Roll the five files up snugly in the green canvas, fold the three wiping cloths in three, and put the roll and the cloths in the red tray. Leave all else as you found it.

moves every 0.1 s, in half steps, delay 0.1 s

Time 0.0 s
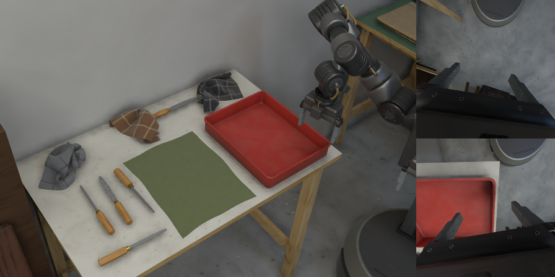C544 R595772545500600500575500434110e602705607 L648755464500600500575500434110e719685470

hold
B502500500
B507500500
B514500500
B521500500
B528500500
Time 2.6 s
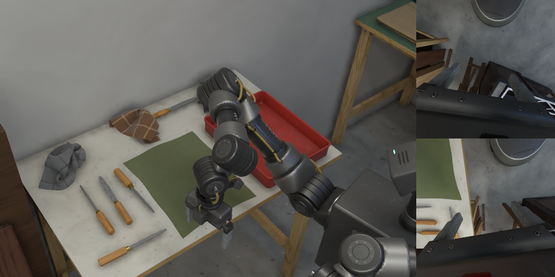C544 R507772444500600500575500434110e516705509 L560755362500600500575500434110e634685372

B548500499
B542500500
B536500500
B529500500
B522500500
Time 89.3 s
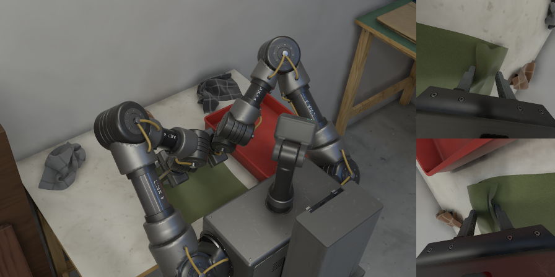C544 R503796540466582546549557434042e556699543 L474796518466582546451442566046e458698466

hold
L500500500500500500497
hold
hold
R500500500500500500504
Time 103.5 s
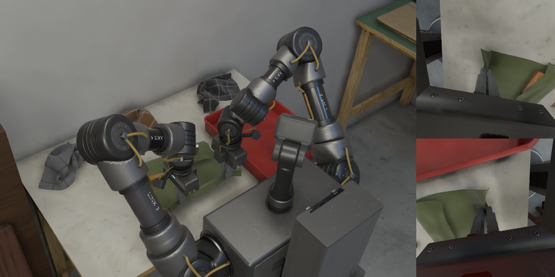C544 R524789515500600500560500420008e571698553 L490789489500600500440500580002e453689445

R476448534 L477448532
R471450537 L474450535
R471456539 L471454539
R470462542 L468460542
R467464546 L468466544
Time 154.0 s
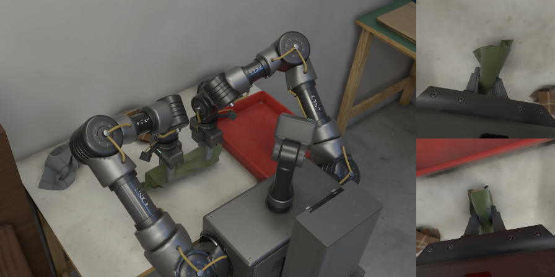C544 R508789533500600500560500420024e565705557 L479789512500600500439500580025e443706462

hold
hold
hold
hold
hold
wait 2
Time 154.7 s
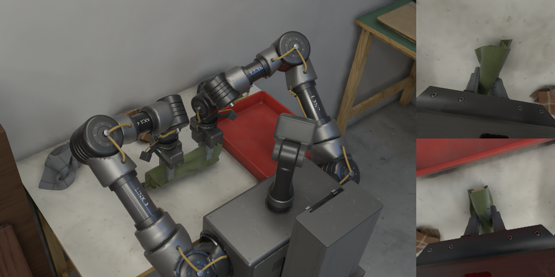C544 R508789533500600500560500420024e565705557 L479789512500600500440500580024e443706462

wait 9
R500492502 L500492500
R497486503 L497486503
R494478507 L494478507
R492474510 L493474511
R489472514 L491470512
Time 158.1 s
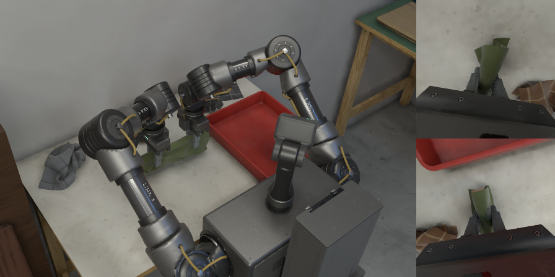C544 R498790547500600500560500420024e559707556 L469790525500600500440500580025e447706467

R511522486 L512522484
R509518488 L511518486
R506512491 L508514490
R505508495 L506510493498502498500
hold
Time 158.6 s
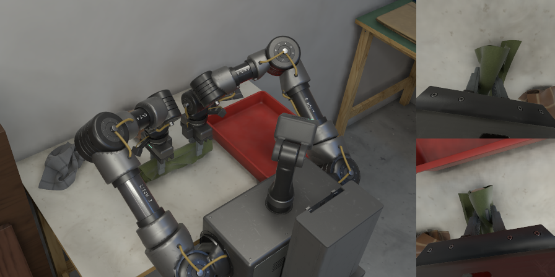C544 R500795543500600500560500420024e560710558 L471795522499600501439499579024e445708467

hold
R500504500
hold
hold
hold
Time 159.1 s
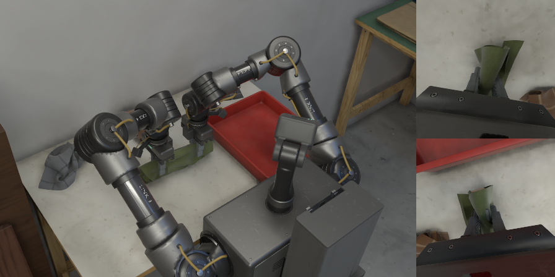C544 R501796543500600500560500420024e560710558 L472795522500600500440500580024e444709467

hold
R498500500500500500514 L500502500500502500515
R498494500500500500539 L498498500500502500538e507492497
R497488503 L498492502
R497482505500500500540 L497484503500500500537
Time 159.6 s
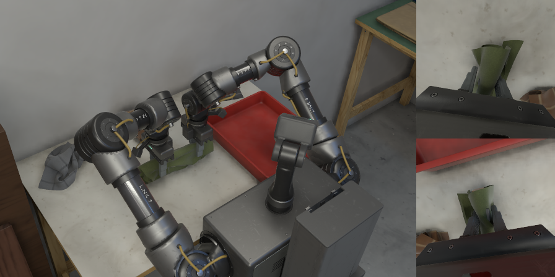C544 R500795543500600500560500420033e560710558 L471795522500600500440500580044e445708466

R497480505500500500533 L497480503
R497480503500500500520 L497478505500500500509
R497480503 L497478505
R497480503 L497480505
R497480505 L495482503
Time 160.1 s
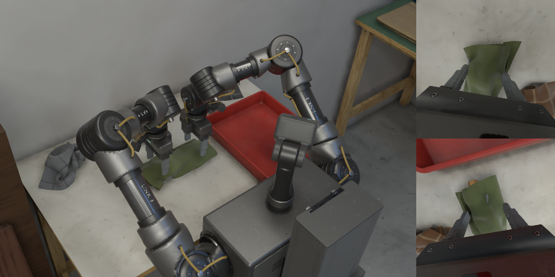C544 R500790544500600500560500420075e561708557 L471790523500600500440500580075e447706465

R497480505 L495480503
R497480505 L497480505500500500503
R497480505500500500496 L497480505500500500496
R494482507 L497482505
R494482507500500500492 L494482507500500500492
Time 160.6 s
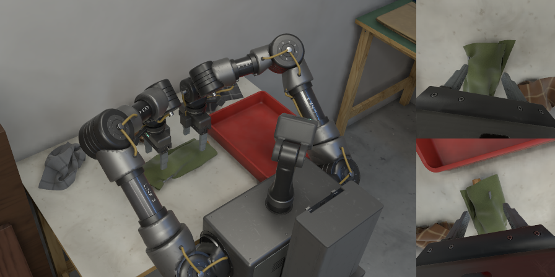C544 R499785546500600500560500420071e561705555 L470785524500600500440500580071e449704465

R492486510 L491486512
R489490514500500500496 L489490514500500500495
R488496516e490494488 L488496516
R488498516500500500495e492496490 L488498516500500500495
R488498516 L488498516
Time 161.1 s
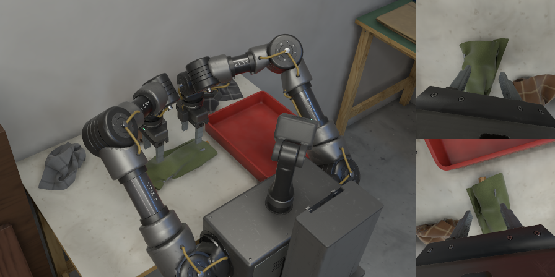C544 R496783549500600500560500420058e560704552 L467783527500600500440500580057e451703465

R488498516500500500495 L488498516500500502495
R488498516 L488498516
R488500516500500500495 L488500518500500500495
R488502516 L488500516
R488502516500500500496 L488504516500500500497
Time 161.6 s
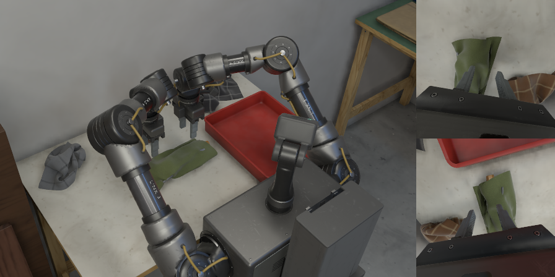C544 R493782553500600500560500420048e557704551 L464782531500600500440500580047e453703468

R489506514 L489508514
R491512512502500500497 L491512512500500500497
R492516508 L492514510
R494516509 L494516507
R496514507 L497514505
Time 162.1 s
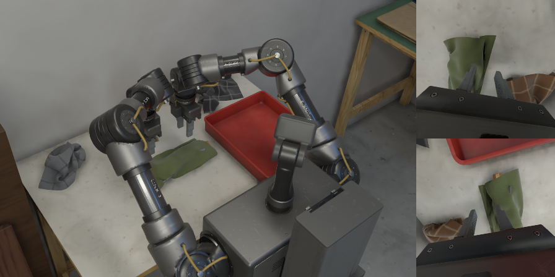C544 R491785556500600500560500420041e554706551 L462785535500600500440500580041e454706471

R497510503 L497510503
hold
R500502500500500500503 L500502500502500500503
R500500500
R500500500500500500497
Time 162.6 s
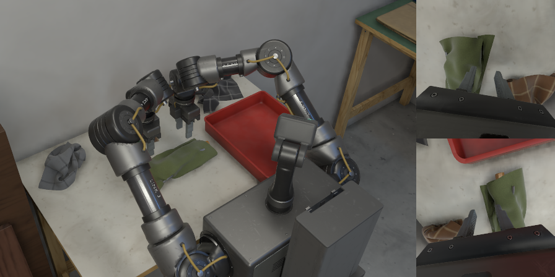C544 R490787557500600500560500420044e554708552 L461787535500600500440500580043e453707472

L500500500500500500496
hold
R500498500500500500507 L500498500
L500498500500500500506
R500500500
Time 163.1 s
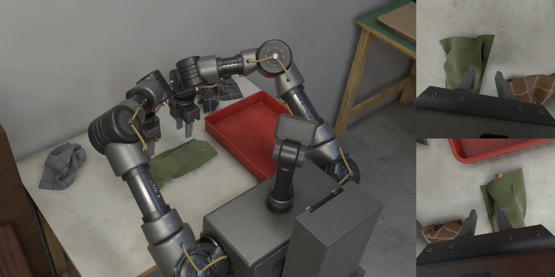C544 R490787557500600500560500420040e554708552 L461787535500600500440500580044e452707472

hold
hold
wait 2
R501504504500500500503 L494502499
R500510508500500500494 L489504495500500500495
R499518512 L479510493
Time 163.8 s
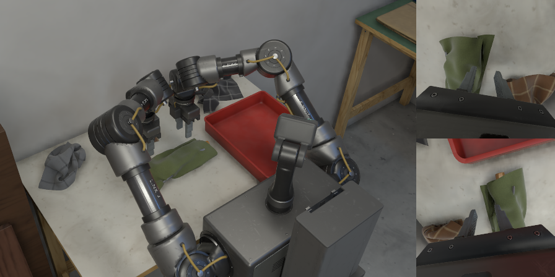C544 R490787557500600500560500420040e553708552 L461787535500600500440500580040e452707472

R497524514500500500489 L473512492
R497528514 L471516491
R497530512 L473518492500500500497e487504493
R498530508 L477522493
R497532505 L482526496
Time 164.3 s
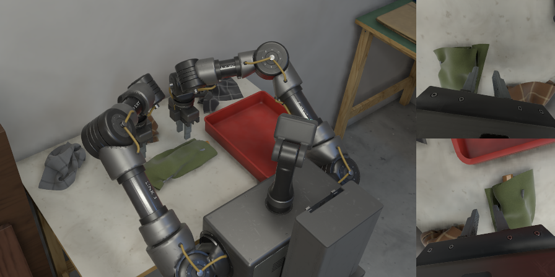C544 R490793561500600500560500420032e552712554 L455790533500600500440500580032e448709470

R497532503 L488530499
R500532502 L493532503
R500524500 L498532502
R500516498 L500532500
L500524500
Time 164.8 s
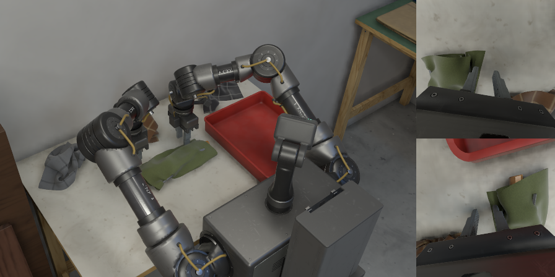C544 R489801561500600500560500420032e551716557 L452798533500600500440500580032e445713471

R500504500 L500518500
hold
hold
hold
L500504502
R497504503 L497504503
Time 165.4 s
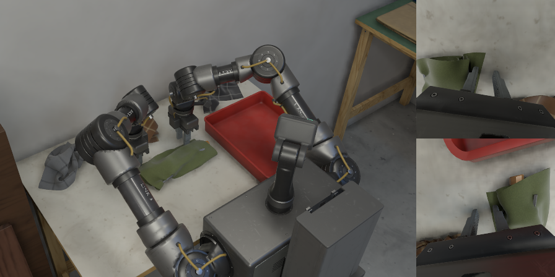C544 R489801561500600500560500420032e551717558 L452801533500600501440500580032e444715472

R494504507 L496504507
R492504510 L492504510
R491504514 L489504514
R488504516 L486504515
R488504516 L488504516
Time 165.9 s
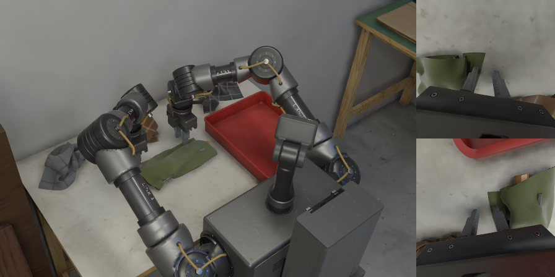C544 R488801563500600500560500420032e550717557 L450801535500600500440500580033e445715473

R488504516 L488504516
R488504518 L488504516
R488504518 L488504516
R488504516 L488504516
R491504512 L489504512
